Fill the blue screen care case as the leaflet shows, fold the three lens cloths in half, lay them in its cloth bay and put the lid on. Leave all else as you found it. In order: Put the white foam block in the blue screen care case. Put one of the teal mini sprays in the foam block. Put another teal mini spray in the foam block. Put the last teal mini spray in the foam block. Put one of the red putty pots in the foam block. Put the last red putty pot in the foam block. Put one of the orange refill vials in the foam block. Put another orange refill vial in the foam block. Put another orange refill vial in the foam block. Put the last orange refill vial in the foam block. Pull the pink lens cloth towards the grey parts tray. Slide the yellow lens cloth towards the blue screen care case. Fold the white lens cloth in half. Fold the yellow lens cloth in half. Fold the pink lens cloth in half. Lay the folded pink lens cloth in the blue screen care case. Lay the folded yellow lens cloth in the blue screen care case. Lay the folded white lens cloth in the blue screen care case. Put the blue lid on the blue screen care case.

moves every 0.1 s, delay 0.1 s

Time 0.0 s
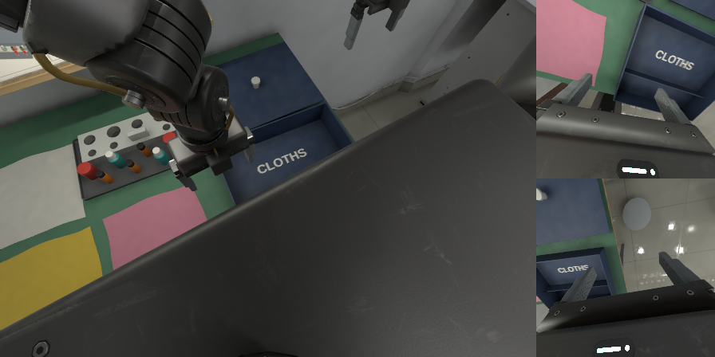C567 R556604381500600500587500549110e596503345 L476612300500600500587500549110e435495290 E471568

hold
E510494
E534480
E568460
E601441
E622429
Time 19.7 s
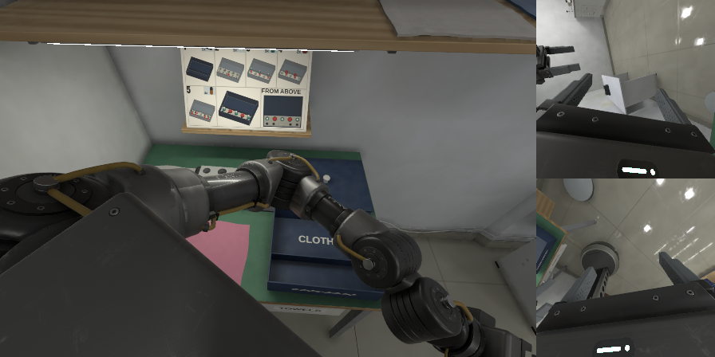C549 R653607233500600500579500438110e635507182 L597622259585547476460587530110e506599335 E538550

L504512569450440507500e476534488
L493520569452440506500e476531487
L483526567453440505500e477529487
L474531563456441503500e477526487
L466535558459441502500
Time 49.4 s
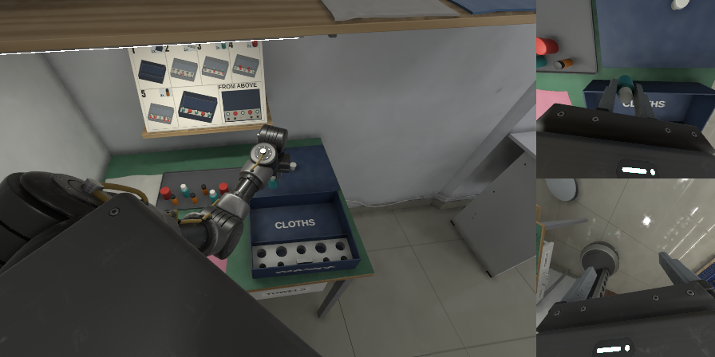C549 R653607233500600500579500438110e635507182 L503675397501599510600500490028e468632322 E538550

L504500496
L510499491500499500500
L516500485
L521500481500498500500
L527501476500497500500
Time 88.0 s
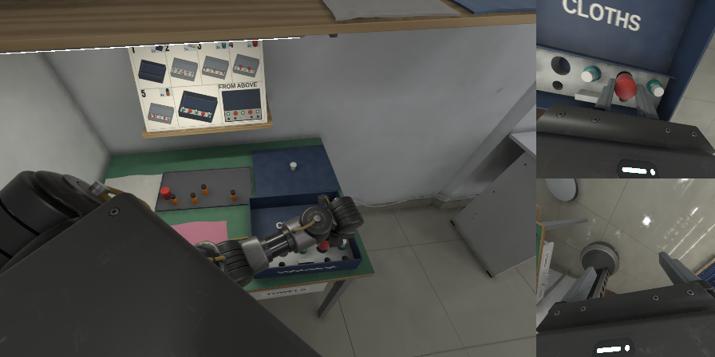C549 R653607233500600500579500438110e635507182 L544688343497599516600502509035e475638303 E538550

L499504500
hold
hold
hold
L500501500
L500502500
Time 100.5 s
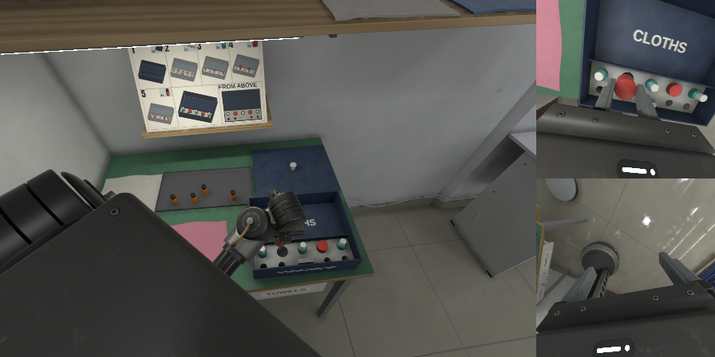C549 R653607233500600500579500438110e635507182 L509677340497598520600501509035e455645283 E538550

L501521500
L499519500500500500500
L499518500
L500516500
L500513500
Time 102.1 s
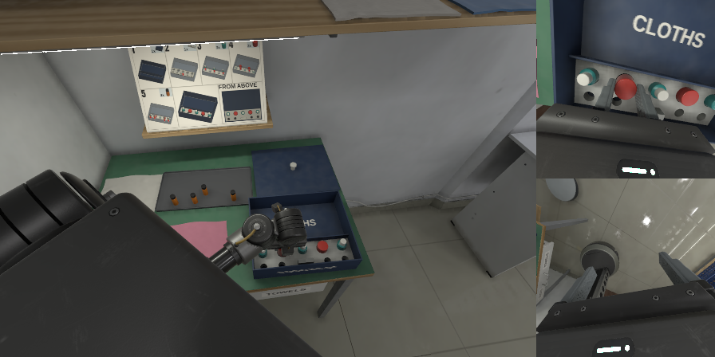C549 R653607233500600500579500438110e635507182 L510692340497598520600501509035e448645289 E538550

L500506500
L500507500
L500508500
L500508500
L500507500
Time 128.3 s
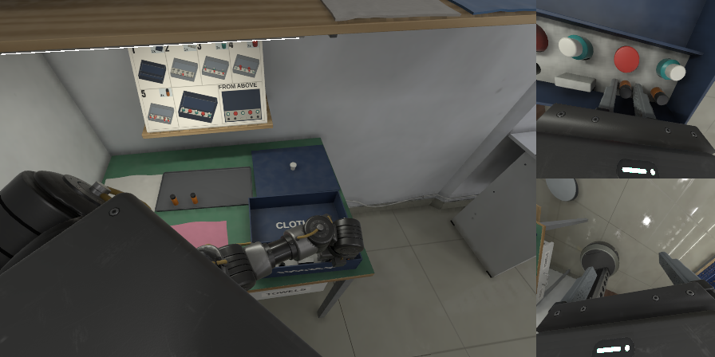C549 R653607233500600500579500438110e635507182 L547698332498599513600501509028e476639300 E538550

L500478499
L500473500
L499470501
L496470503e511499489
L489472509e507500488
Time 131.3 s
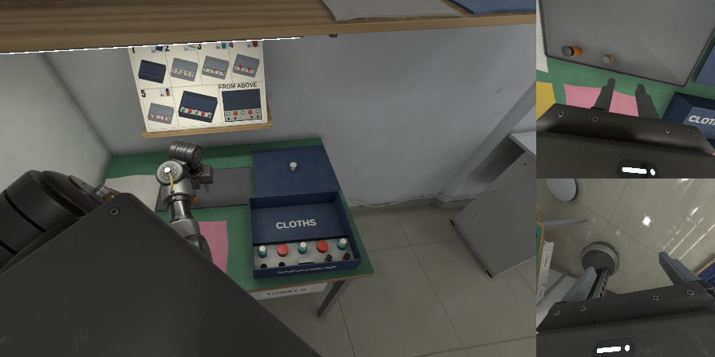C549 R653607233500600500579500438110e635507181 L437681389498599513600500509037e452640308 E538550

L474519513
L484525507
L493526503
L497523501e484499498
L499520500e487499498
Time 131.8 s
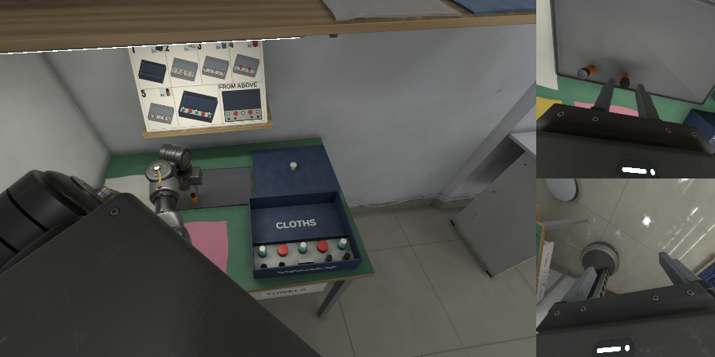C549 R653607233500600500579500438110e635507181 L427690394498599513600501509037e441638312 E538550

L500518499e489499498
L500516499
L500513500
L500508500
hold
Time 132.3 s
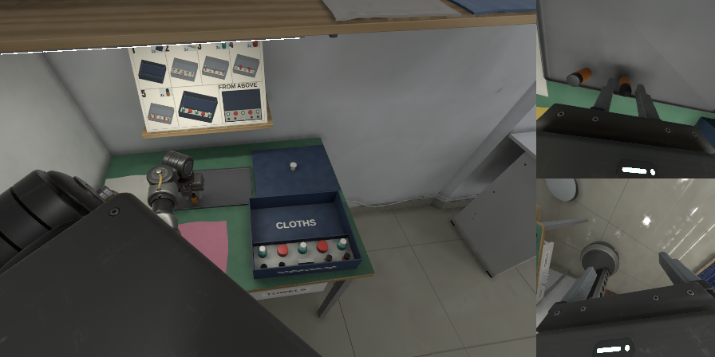C549 R653607233500600500579500438110e635507182 L427698394498599513600501509037e436638312 E538550

hold
hold
L500500500500500500494
hold
hold
L500500500500500500494
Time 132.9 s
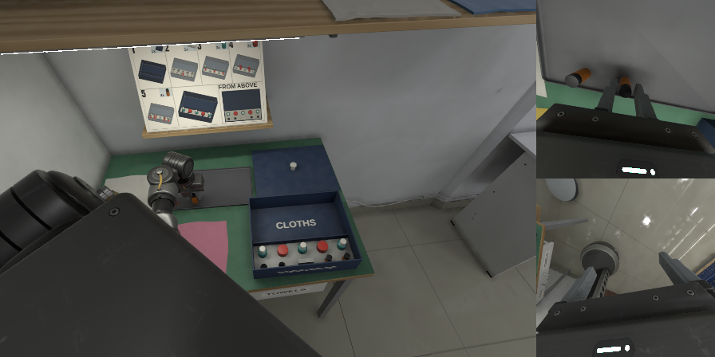C549 R653607233500600500579500438110e635507182 L427698394498599513600501509031e436637312 E538550

hold
L500500500500500500494
hold
L500500500500500500494
hold
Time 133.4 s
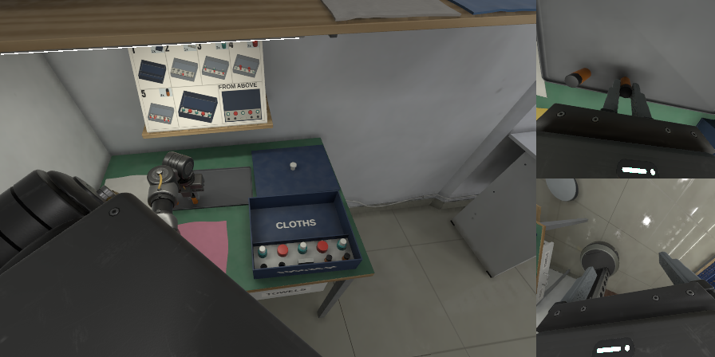C549 R653607233500600500579500438110e635507182 L427699394498599513600501509019e436637312 E538550

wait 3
L500494500
L500488500
L500482500
L500478499
L500470500
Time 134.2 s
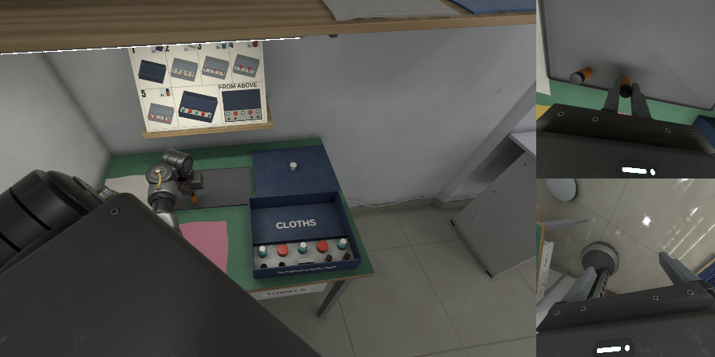C549 R653607233500600500579500438110e635507181 L427695394498599514600501509019e437638312 E538550

L500463500
L503460498
L509462493
L521473484
L532486475
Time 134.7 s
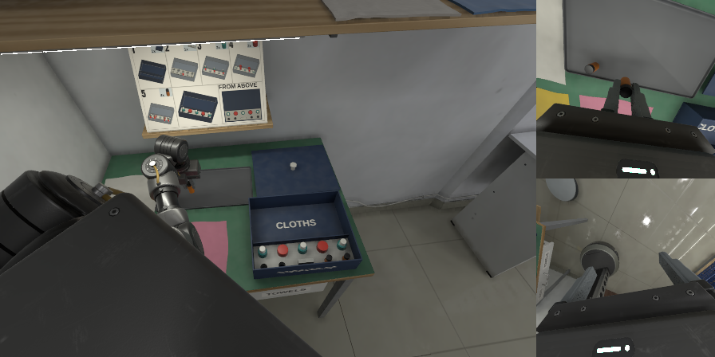C549 R653607233500600500579500438110e635507181 L428678393498599514600501509019e448638314 E538550

L541497467
L544500464e532509467
L546501464
L545501465
L545502465
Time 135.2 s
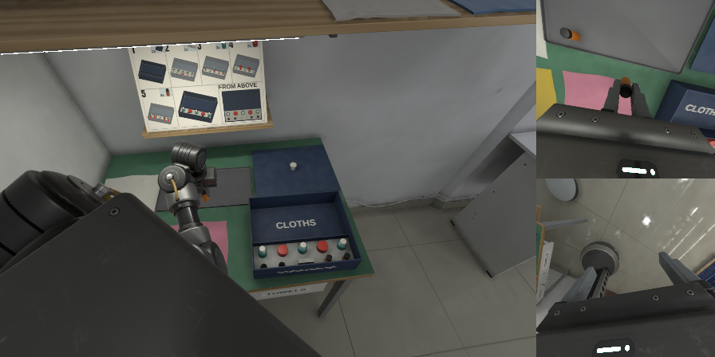C549 R653607233500600500579500438110e635507182 L446675379498599514600501509019e462641302 E538550

L544502465
L544501465
L545501464499500499500e515501467
L544501465e508501468
L545501465e494503469
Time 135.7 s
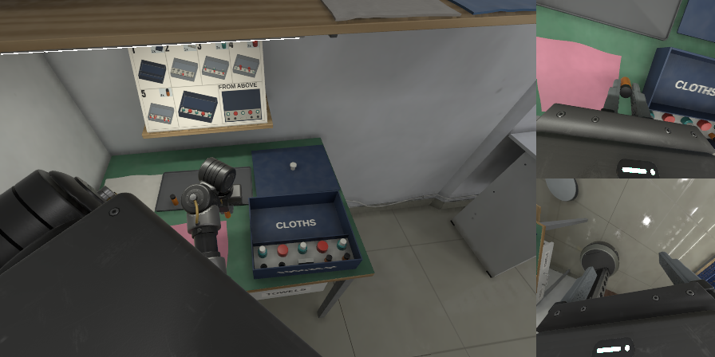C549 R653607233500600500579500438110e635507182 L467675362498599514600501509019e469643284 E538550

L544501465e484504471
L544501465e482503477
L545502464e485501482
L544502465
L543502466
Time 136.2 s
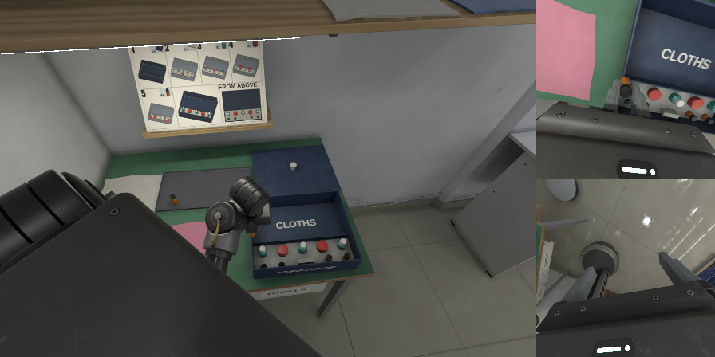C549 R653607233500600500579500438110e635507182 L488676345498599513600501509019e463645272 E538550

L542501467
L538502470499500500500
L532504475
L522511484
L512518491
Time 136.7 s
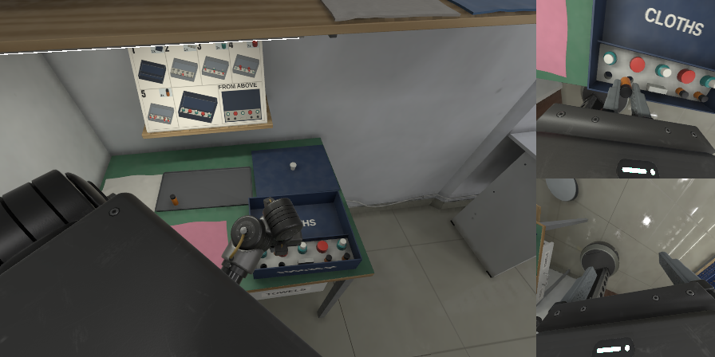C549 R653607233500600500579500438110e635507182 L506677330498599513600501509019e462645269 E538550

L504522497
L501522499
L499519500
L499518500
L499515500
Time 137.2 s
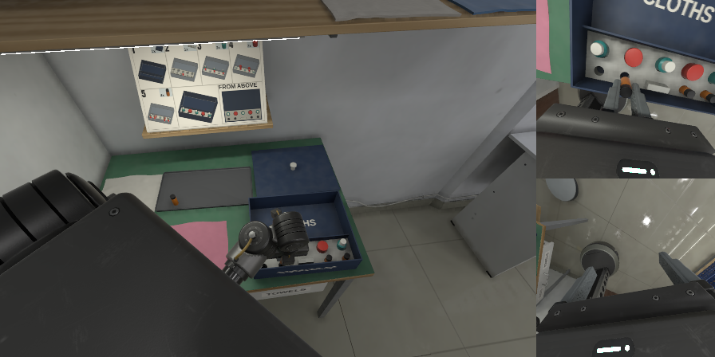C549 R653607233500600500579500438110e635507181 L510686328498599512600501509019e457645273 E538550

L500513500
L500508501
hold
hold
hold
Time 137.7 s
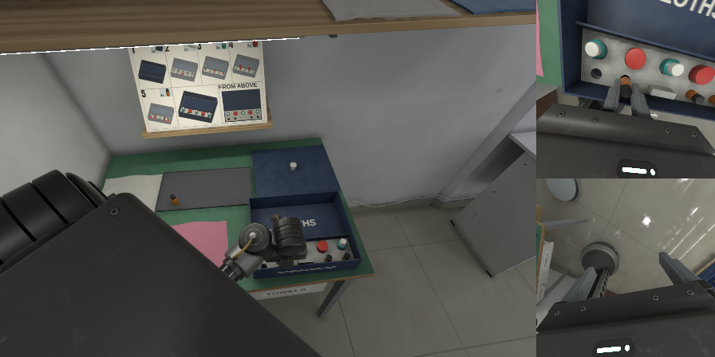C549 R653607233500600500579500438110e635507181 L510691328498599512600501509019e453646276 E538550

L500501499
L500502500
L500504500
L500504501
L500504500
L499504500
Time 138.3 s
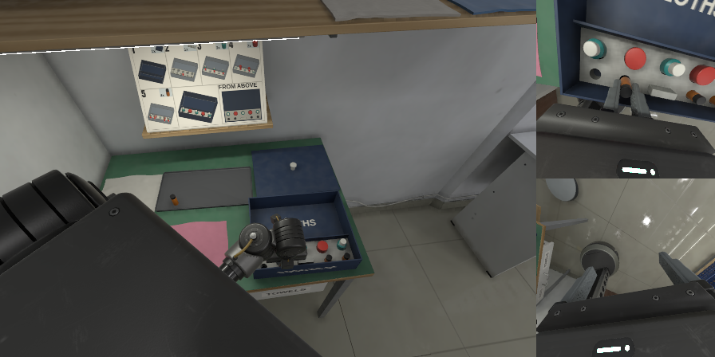C549 R653607233500600500579500438110e635507182 L510692328498599513600501509019e452646276 E538550

L499505500
L499506500
L500507500
L500508500
L500508500
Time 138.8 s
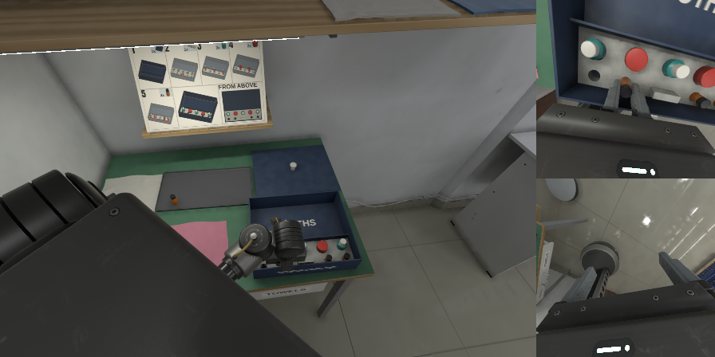C549 R653607233500600500579500438110e635507182 L510695328498599513600501509019e450646278 E538550

L500507500
L500506500
L500505500
L500503500
hold
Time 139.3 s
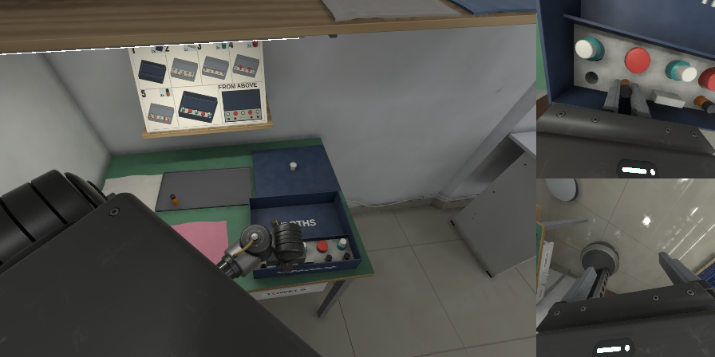C549 R653607233500600500579500438110e635507182 L510698328498599512600501509019e448646281 E538550

hold
L500500500500500500510
L500500499500500500509
hold
hold
hold
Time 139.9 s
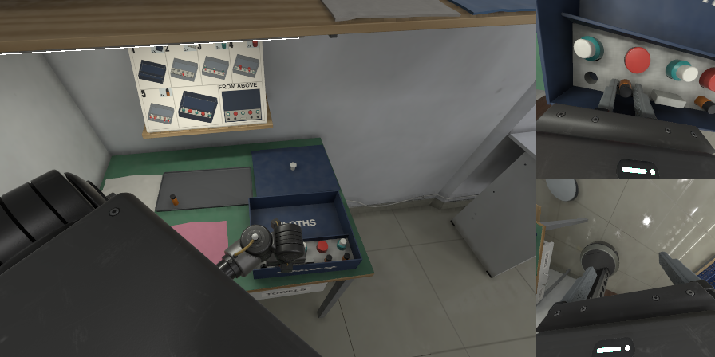C549 R653607233500600500579500438110e635507182 L510698328498599512600501509028e448645281 E538550

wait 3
L500494500
L500487500
L500479500e517501482
L499474500e521500480
L498471502
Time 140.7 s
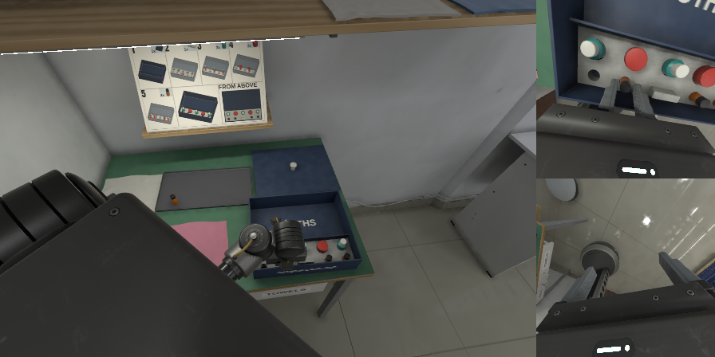C549 R653607233500600500579500438110e635507181 L510693328498599512600501509028e451646277 E538550

L495470504
L484475511
L472482517
L461491524
L456497528500500500503
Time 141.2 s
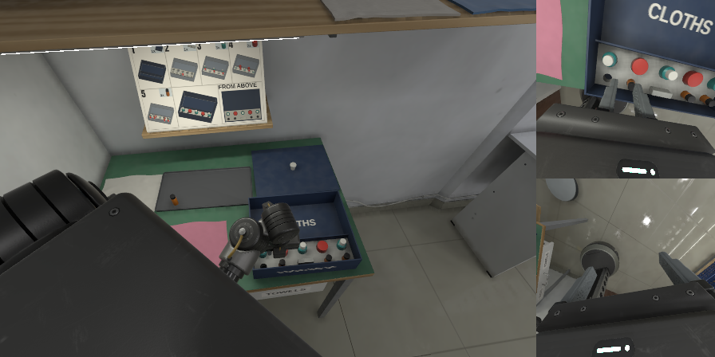C549 R653607233500600500579500438110e635507182 L503681332498599512600501509028e459645269 E538550

L452501530
L451502530e501500504
L451503530e502500507
L452502531e502501512
L452502531501500501500e501501516
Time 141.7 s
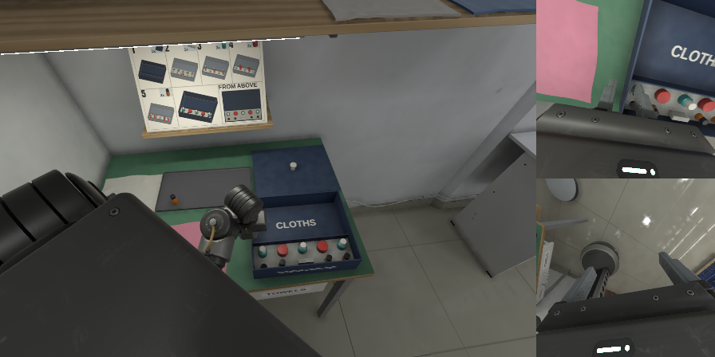C549 R653607233500600500579500438110e635507182 L480682346499599512600500509031e460645269 E538550

L452502531
L451502531
L451502531501500500503
L451502531
L452502532501500500504
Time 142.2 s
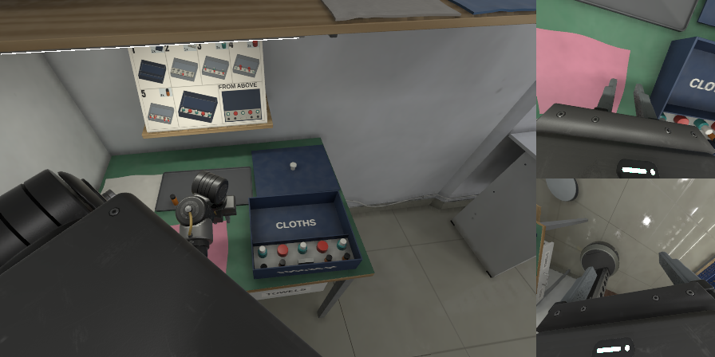C549 R653607233500600500579500438110e635507181 L458683360499599512600500509032e461645279 E538550

L452502531
L452501531
L451501531
L451501531
L452502530501500501503
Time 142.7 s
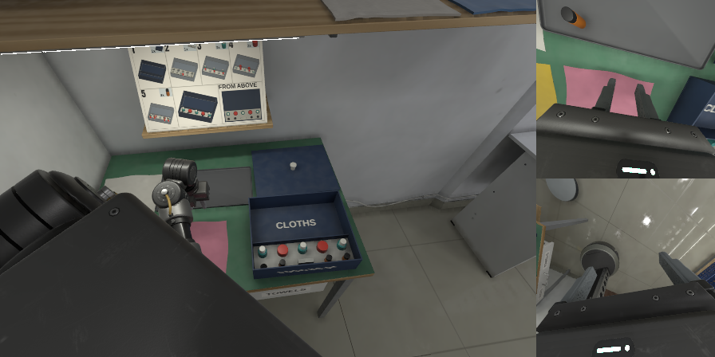C549 R653607233500600500579500438110e635507181 L435684375499599513600500509035e456644294 E538550

L452502530
L454501529
L457502526
L465507521
L473512517
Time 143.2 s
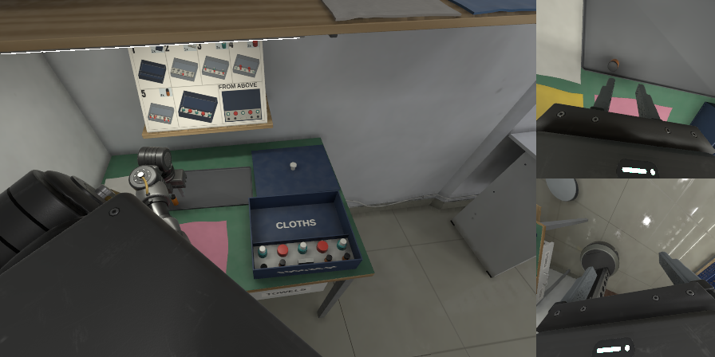C549 R653607233500600500579500438110e635507181 L414685388499599513600500509038e443639309 E538550

L484517510
L491520505
L498521501
L499519500
L501516500
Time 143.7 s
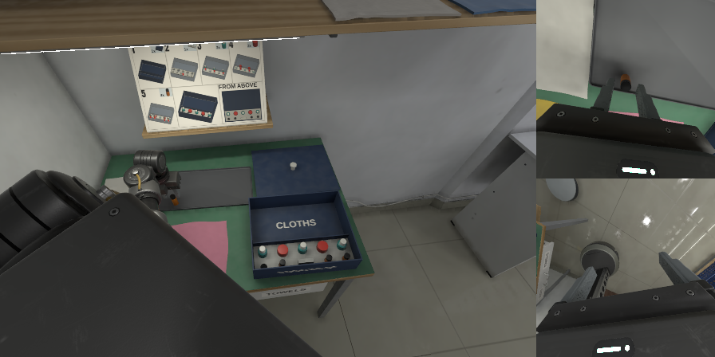C549 R653607233500600500579500438110e635507182 L408694392498599513600501509038e434637313 E538550

L500513499
L500508500
hold
L500500500
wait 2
L500500500500500500494
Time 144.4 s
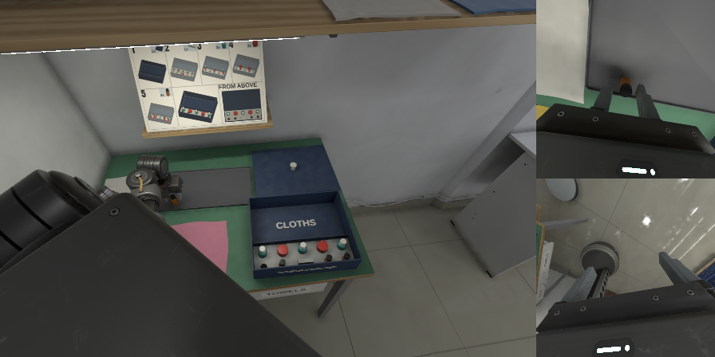C549 R653607233500600500579500438110e635507182 L408698392498599514600501509038e432637312 E538550

hold
hold
L500500500500500500494
hold
L500500500500500500494
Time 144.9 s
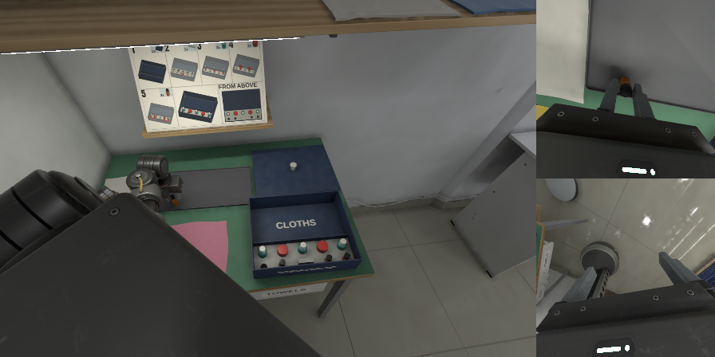C549 R653607233500600500579500438110e635507182 L408698392498599514600501509026e432637312 E538550

hold
L500500500500500500494
hold
L500500500500500500494
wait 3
Le504501500
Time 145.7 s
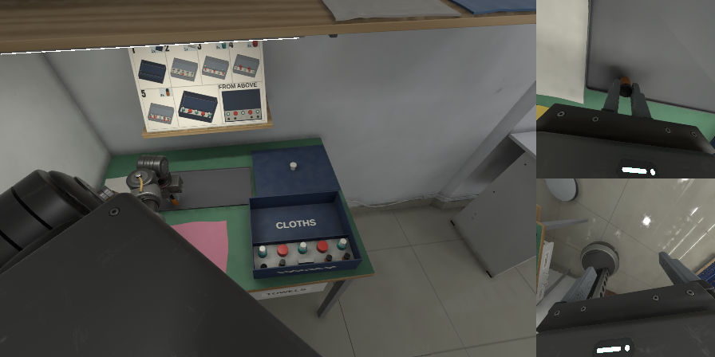C549 R653607233500600500579500438110e635507182 L408698392498599514600501509019e432637312 E538550

Le509502500
Le513502500
hold
Le511501502
L500499500
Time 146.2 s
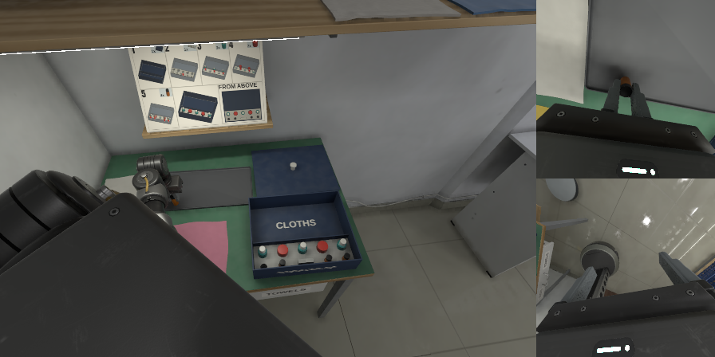C549 R653607233500600500579500438110e635507182 L408698392498599514600500509019e435637312 E538550

L501494500
L500487499
L501480499
L504478496
L515480489
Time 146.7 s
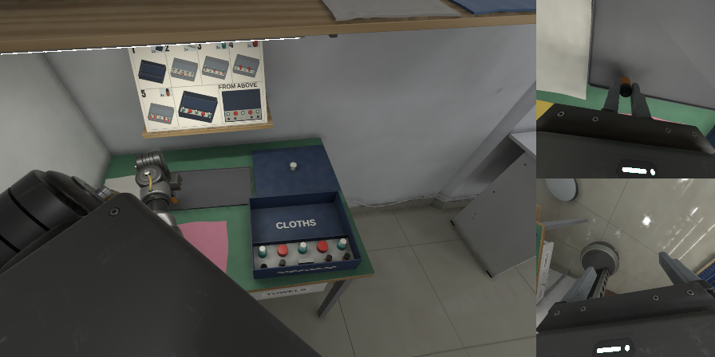C549 R653607233500600500579500438110e635507181 L408693392498599514600501509019e438638312 E538550

L526486479
L538489471
L543491466
L546491464
L546492463e511509459
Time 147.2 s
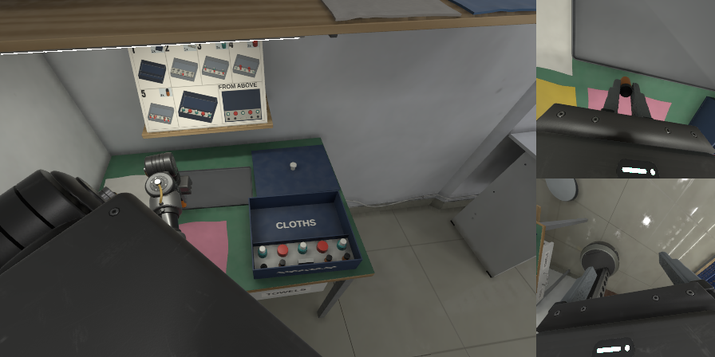C549 R653607233500600500579500438110e635507182 L423687381498599514600501509019e444642301 E538550

L546491463e506507459
L546492464
L546492463
L547492463
L546492462
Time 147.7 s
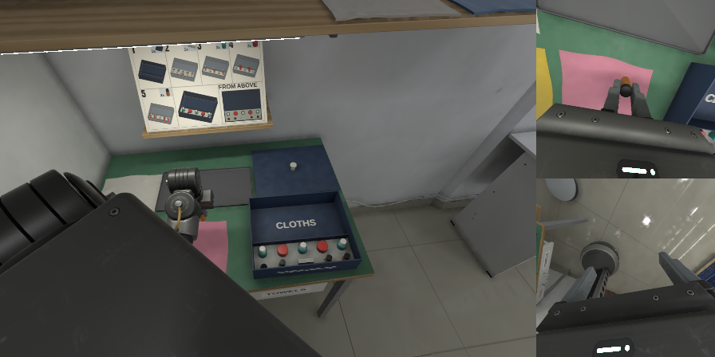C549 R653607233500600500579500438110e635507182 L444682363498599514600501509019e446645282 E538550

L545492462
L542493460
L541493459
L540494457
L539495456
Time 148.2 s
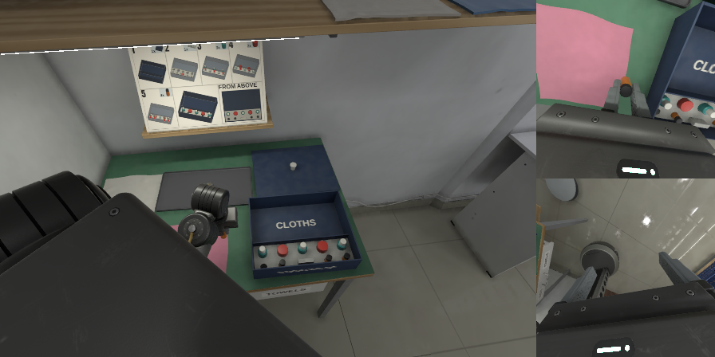C549 R653607233500600500579500438110e635507182 L464678345498599514600501509019e440645268 E538550

L537496458499500500500
L537496463
L537497473
L538499483
L538500493
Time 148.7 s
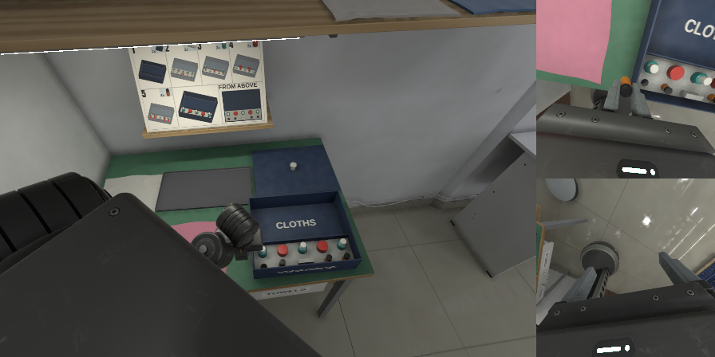C549 R653607233500600500579500438110e635507182 L482676328497599514600502509019e433643265 E538550

L536502497
L527509500
L517516500
L507520500
L502520500
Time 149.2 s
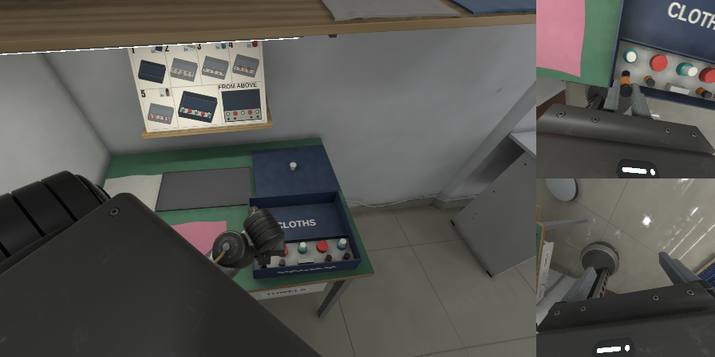C549 R653607233500600500579500438110e634507182 L494680326497599513600502509019e438645272 E538550

L500519500
L500518500
L500516500
L500514500
L499508500
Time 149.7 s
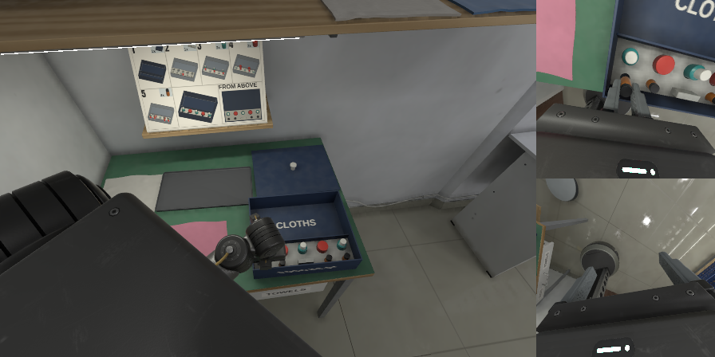C549 R653607233500600500579500438110e635507182 L495689326497599513600501509019e435644273 E538550

hold
hold
hold
L500500500
L500502500
L500503500
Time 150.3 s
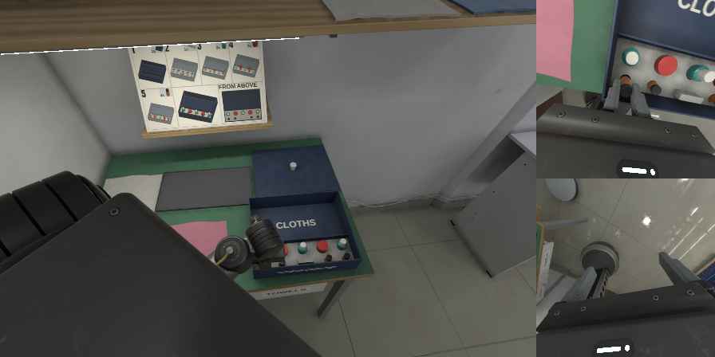C549 R653607233500600500579500438110e635507182 L495690326498599513600501509019e434644273 E538550

L500504500
L500504500
L500504500
L500504500
L501505500
